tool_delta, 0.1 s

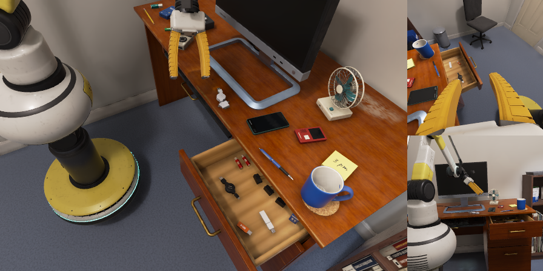R -34 461 562, 4 71 -71, -97 -14 -20, 69. Camera 1424, 1 79 61, 100 -1 0

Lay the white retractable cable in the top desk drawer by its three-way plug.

R461458501510486494496
